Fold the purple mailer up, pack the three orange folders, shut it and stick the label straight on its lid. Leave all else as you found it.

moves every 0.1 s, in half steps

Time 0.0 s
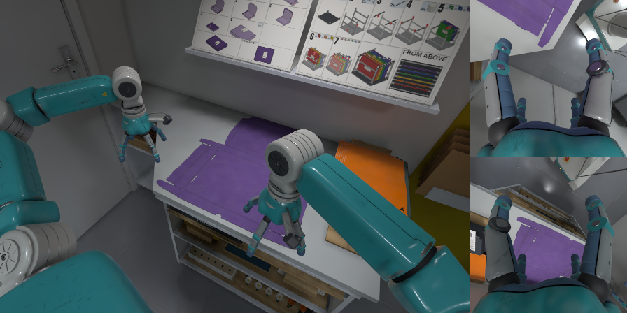C542 R526613318501600500426500567126t500427623i572500623m500572623r428500623e563572257 L434622392500600501574500433126t500573623i573500623m500427623r427500623e370582359

R500498498 L500498498
B500500502
B500500508
B500500518
B500500528
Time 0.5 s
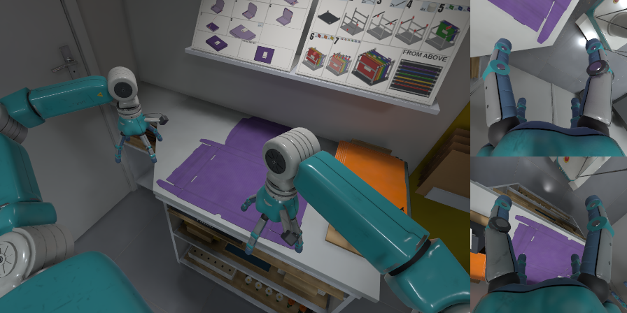C542 R524613320500600500424500565126t500427623i572500623m500572623r428500623e563572260 L429622391500600501576500435126t500573623i573500623m500427623r427500623e368582357

R496496499 L496496499 B500501536
L496496499 B500503543
R498498502 B500504549
B500505556
B500507561
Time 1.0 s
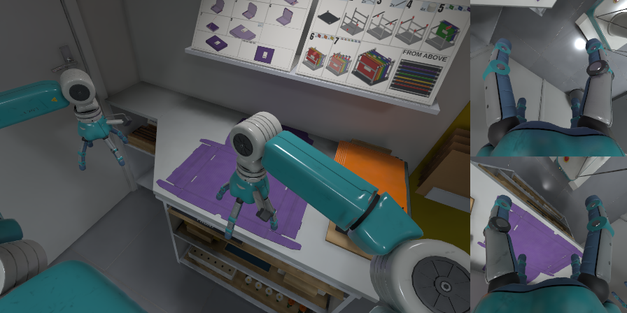C542 R509613331500600500413500550126t500427623i572500623m500572623r428500623e560572277 L404622383500600501587500450126t500573623i573500623m500427623r427500623e351582340

L498498500 B500509567
R498498500 B500511569
B500514572
B500516574
B500519575
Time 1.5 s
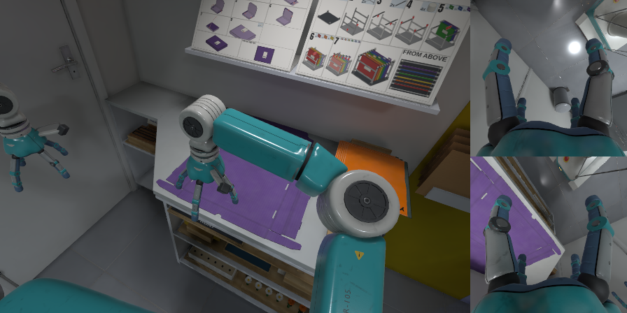C542 R485613342500600500403500523126t500427623i572500623m500572623r428500623e549572304 L369622362500600501597500477126t500573623i573500623m500427623r427500623e331582307

B501522575
B501524575
B502527575
L500498498 B503530577
B505532572
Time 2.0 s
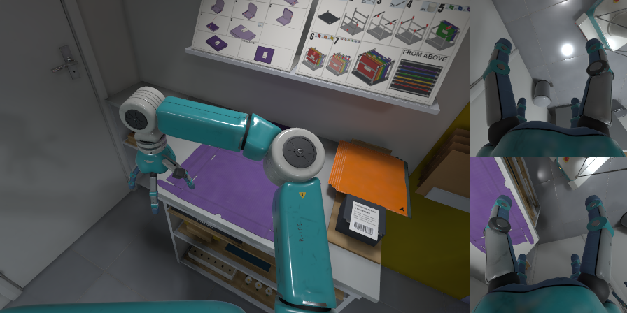C542 R456613346500600501400500492126t500427623i572500623m500572623r428500623e529572329 L340622329500600501600500508126t500573623i573500623m500427623r427500623e321582265

R498498500 B506535558
B506537547
L500498502 B505539538
L500498502 B504541532
B503543528
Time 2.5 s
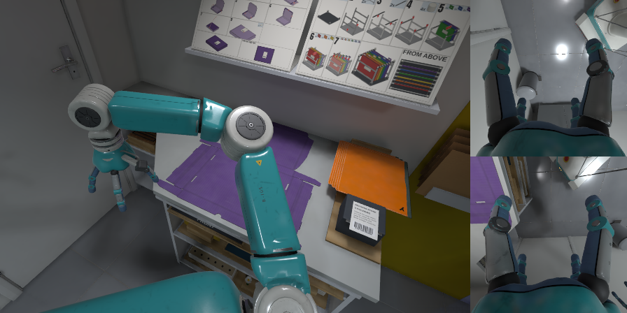C542 R436613346500600501404500471126t500427623i572500623m500572623r428500623e508572346 L326622304500600501596500529126t500573623i573500623m500427623r427500623e321582235

B503544524
R502498500 B502546521
L500498500 B502547509
B501548504
B503548500
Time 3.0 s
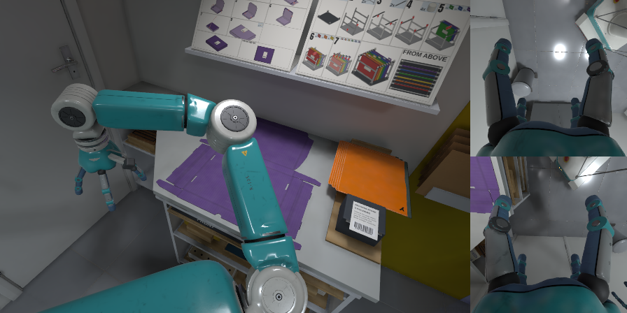C542 R429613346500600500407500464126t500427623i572500623m500572623r428500623e501572351 L322622297499600500593500536126t500573623i573500623m500427623r427500623e323582225

B512548498
B527549487
B537548481
L498500511 B536547479
R503496495 B525547478
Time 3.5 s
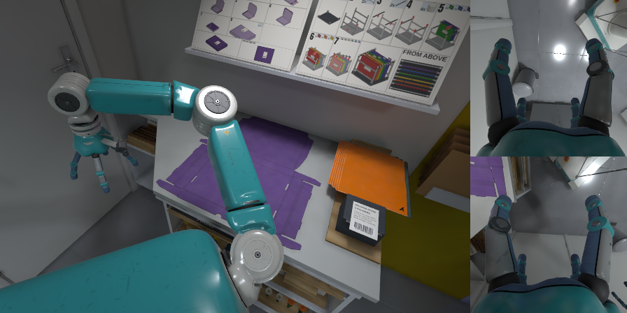C542 R420614360500600500408500461126t500427623i572500623m500572623r428500623e491572366 L314622307500600500592500539126t500573623i573500623m500427623r427500623e319582234

B511547475
B504547469
B502546472
B504545467
R500496498 B505544455
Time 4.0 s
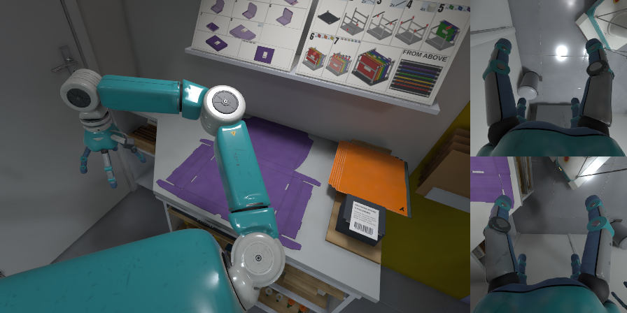C542 R425613363500600501406500467126t500427623i572500623m500572623r428500623e496572367 L316622318500600501594500533126t500573623i573500623m500427623r427500623e315582245

B507543437
R504496501 L505498503 B508542426
R500500502 B509540415
R502498500 L500498502 B509538404
R504498501 B510535402
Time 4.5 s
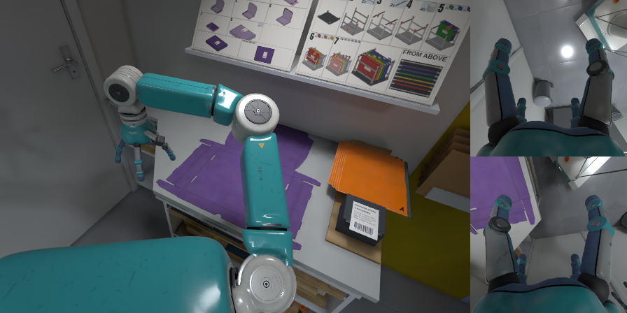C542 R446613370500600501401500490126t500427623i572500623m500572623r428500623e514572359 L330622352500600501599500510126t500573623i573500623m500427623r427500623e312582278

B511532405
B512529402
L502498502 B512527399
B512524401
B513521409
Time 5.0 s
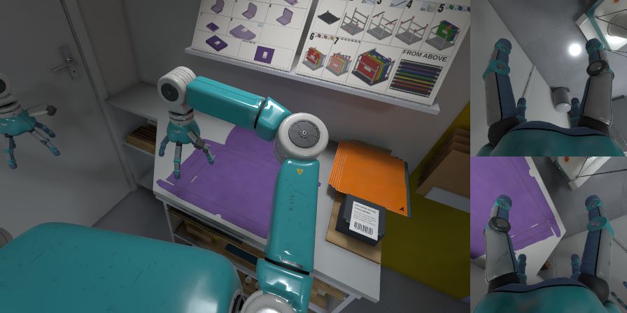C542 R473613373500600500402500519126t500427623i572500623m500572623r428500623e535572342 L356622388500600501598500481126t500573623i573500623m500427623r427500623e318582323

B513518416
B513515421
B512513430
B511511441
L498498498 B510509454
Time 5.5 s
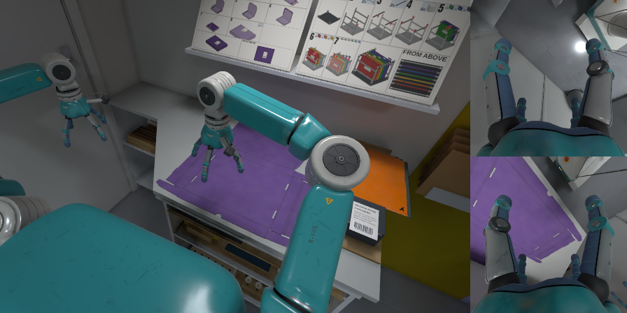C542 R494613370500600500408500540126t500427623i572500623m500572623r428500623e548572325 L383622411500600501592500460126t500573623i573500623m500427623r427500623e332582357

B509508465
B506506475
L497496497
R497496497 L496496493
hold
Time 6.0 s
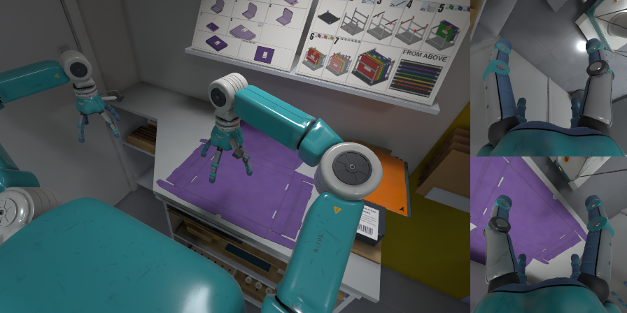C542 R499613369500600500411500545126t500427623i572500623m500572623r428500623e551572320 L390622415500600501589500455126t500573623i573500623m500427623r427500623e338582367

hold
L500498500
hold
hold
hold
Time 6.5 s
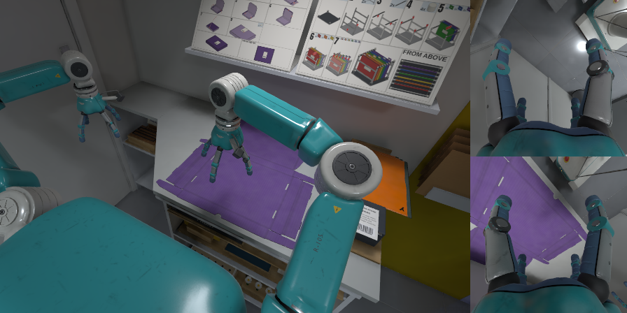C542 R499613369500600500411500545126t500427623i572500623m500572623r428500623e551572320 L391622416500600501589500455126t500573623i573500623m500427623r427500623e338582367

B500500500
L502498498
L507498496500498498500
L518500496498496492500
L530500496497494488500
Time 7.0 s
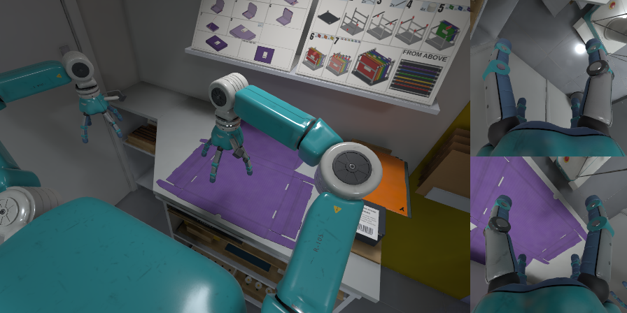C542 R499613369500600500411500545126t500427623i572500623m500572623r428500623e551572320 L394622415504600500590496457126t500573623i573500623m500427623r427500623e338582368

L542502495497492484500
L558502491496490480500
L567502487492486475500
L577500485488482472500
L588498483483478469500
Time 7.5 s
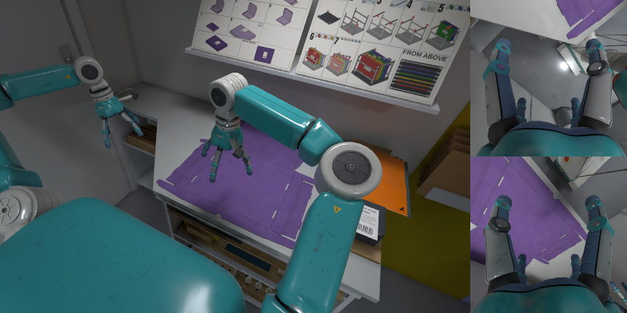C542 R499613369501600500411500545126t500427623i572500623m500572623r428500623e551572320 L413623413526596494592474470126t500573623i573500623m500427623r427500623e342581371

L596494479480472465500
L601490476473468463500e519490514
L607484474467464462500e524488517
L611478476461458461500e527490519
L612476478455452461500
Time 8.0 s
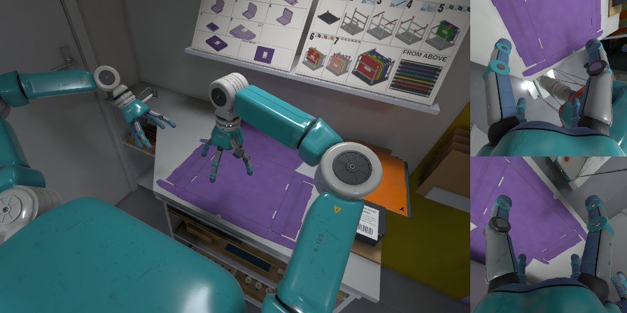C542 R499613369500600500411500545126t500427623i572500623m500572623r428500623e551572320 L443620406561577482579440514126t500573623i573500623m500427623r427500623e348578376

L609472484447448463500
L607470491439446466500
L601470502433442467500
L593472514430438470500e536498523
L584476527424434472500e538498522
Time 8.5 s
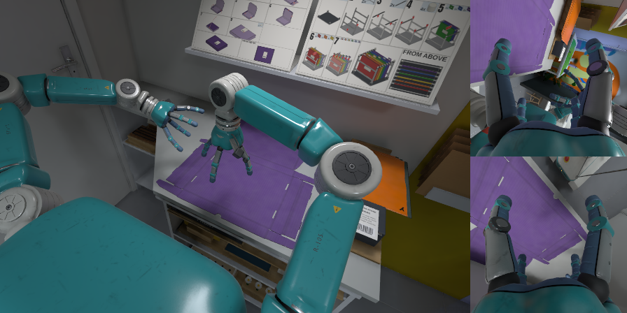C542 R499613369501600500411500545126t500427623i572500623m500572623r428500623e551572320 L472612407589543488533454582126t500573623i573500623m500427623r427500623e358578383

L572480539423432474500
L559490553423430476500
L545500564425428477500
L528510570431428482500
L510518572436428487500e526510517
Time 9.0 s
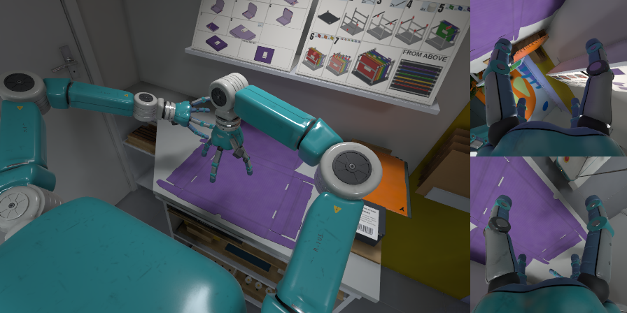C542 R499613369500600500411500545126t500427623i572500623m500572623r428500623e551572320 L485611425592527527467521592126t500573623i573500623m500427623r427500623e367579389

L496528564441430492500e522514516
L481540555445436500500e519514514
L474546542450442505500e515512511
L469550525451446509500e517512511
L463556508450450515500e514510509
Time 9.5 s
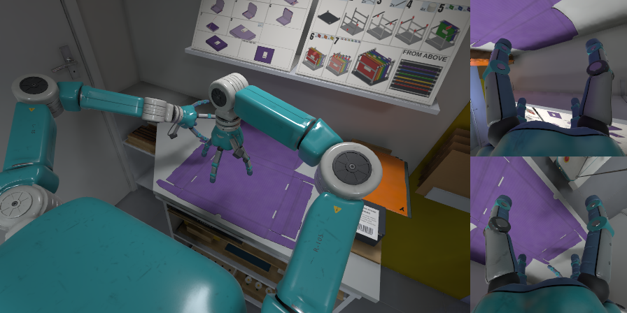C542 R499613369500600500411500545126t500427623i572500623m500572623r428500623e551572320 L478625438567551554426555540126t500573623i573500623m500427623r427500623e373583392

L461556492451456519500e514510509
L460556478453464520500e514512509
L460552466454468522500e512512508
L463546455456474524500e512512508
L466538448458480524500e514510507
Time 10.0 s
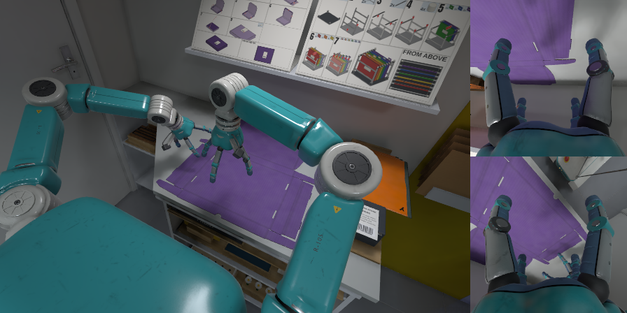C542 R499613369500600500411500545126t500427623i572500623m500572623r428500623e551572320 L467641429537584540411544491126t500573623i573500623m500427623r427500623e376586395

L468530446460484523500e511508506
L470524445463488520500e507508505
L474518446467492519500e507508505
L477510452471494519500e509506504
L481504459477496515500e509506504
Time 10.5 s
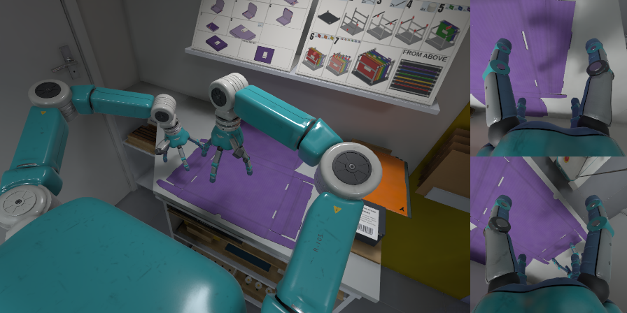C542 R499613369500600500411500545126t500427623i572500623m500572623r428500623e551572320 L460647415518597514406521472126t500573623i573500623m500427623r427500623e379588396

L484502467480496513500
L488500472486498509500
L491500479491500506500
L495498489
L497498497498500500500
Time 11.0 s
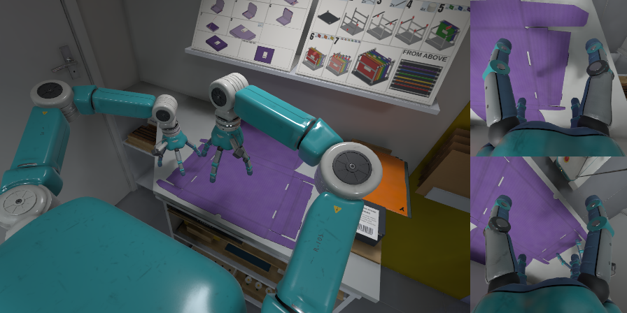C542 R499613369500600500411500545126t500427623i572500623m500572623r428500623e551572320 L457648409512599504406512470126t500573623i573500623m500427623r427500623e379588396

hold
hold
hold
L500496498
hold
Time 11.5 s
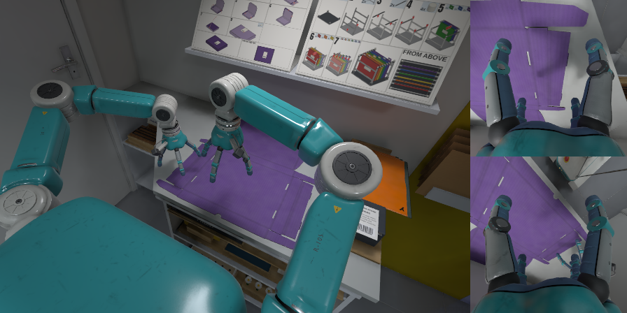C542 R499613369500600500411500545126t500427623i572500623m500572623r428500623e551572320 L457648409512599504406512469126t500573623i573500623m500427623r427500623e379588396

L499494496
hold
hold
R505502497500498500500 L500500498
R541530491502482500500 L498524498
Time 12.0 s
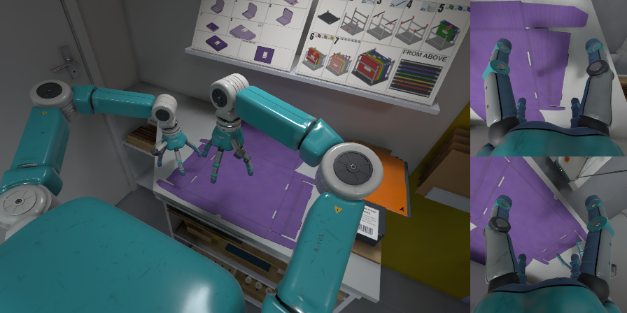C542 R500614369501600501410500543126t500427623i572500623m500572623r428500623e551572320 L457648409512599504406513470126t500573623i573500623m500427623r427500623e379588396

R581560484506466501500 L498548498
R598574481508460500500 L502536500
R598574479506458499500e585546451
R596572479506458499500
R598574481506460501500
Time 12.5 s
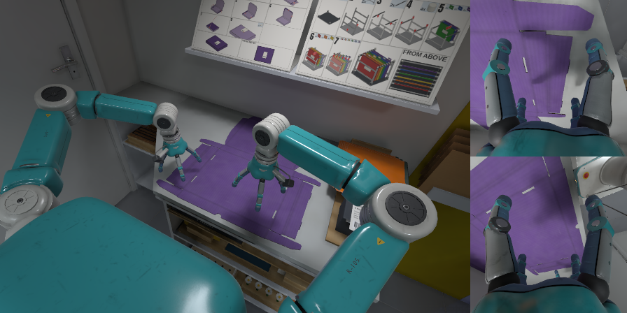C542 R524633365499600506400499510126t500427623i572500623m500572623r428500623e574585309 L457655409512599504406512469126t500573623i573500623m500427623r427500623e380591397

R600576480506460501500
R598574481508458498500
R598572479508458498500e549540432
R590566480506462499500
R555540488504476499500
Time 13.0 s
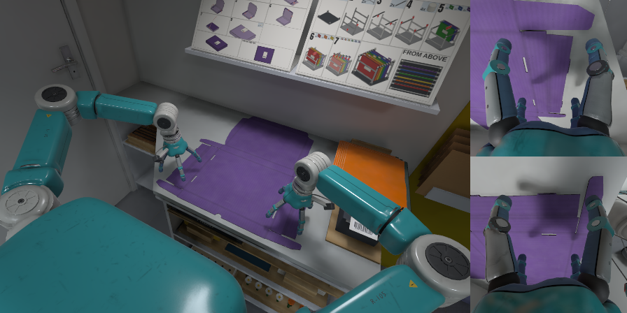C542 R553655360496599511405499470126t500427623i572500623m500572623r428500623e589597292 L457655409512599504406512469126t500573623i573500623m500427623r427500623e379592397

R518512496
L498498498
hold
hold
hold
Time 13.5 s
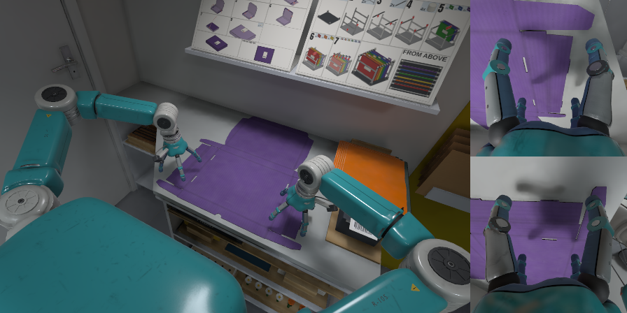C542 R553656360496599512405500469126t500427623i572500623m500572623r428500623e590599290 L457655409512599504406512469126t500573623i573500623m500427623r427500623e379592397

R498494498
R498494498 L500498500
hold
R498496498
hold
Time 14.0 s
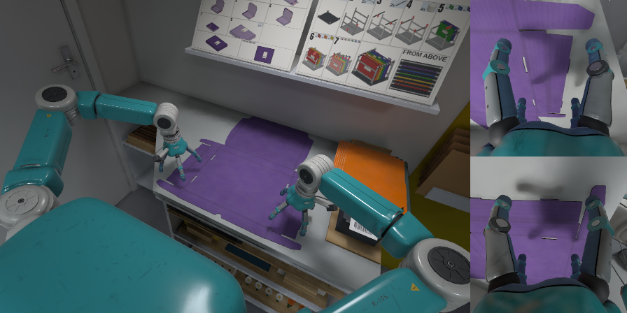C542 R553655360496599512405500469126t500427623i572500623m500572623r428500623e590598290 L457655409512599504406512470126t500573623i573500623m500427623r427500623e380592397

hold
R498524500 L503524497
R497548503 L507548496
R496546501 L505544497
R496526499 L503524495
